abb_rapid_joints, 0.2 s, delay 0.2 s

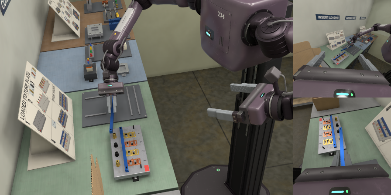R joints 68 63 -102 93 -22 19 -127, 516 -189 87, 28 68 -68, 92 -38 0, 12. L joints 61 130 -71 119 1 71 -94, 354 368 459, 43 -86 -29, -89 -45 3, 110. Torso joints 885. Base. Camera 781 919 991, -29 -74 -60, -91 41 -7
T_ROB_R: MoveAbsJ [68.1,63.4,-102.0,93.4,-21.7,19.0,-127.0], vmax, fine, tool0;
T_ROB_R: g_MoveTo 11.6;
T_ROB_L: MoveAbsJ [61.1,130.1,-71.1,118.8,1.1,70.7,-94.4], vmax, fine, tool0;
T_ROB_L: g_MoveTo 110.0;
Set_torso [885.0];
Set_base [0.0,0.0,0.0];

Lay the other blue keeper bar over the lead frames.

T_ROB_R: MoveAbsJ [66.6,55.0,-100.5,97.4,-22.0,10.3,-124.2], vmax, fine, tool0;
T_ROB_R: g_MoveTo 0.4;
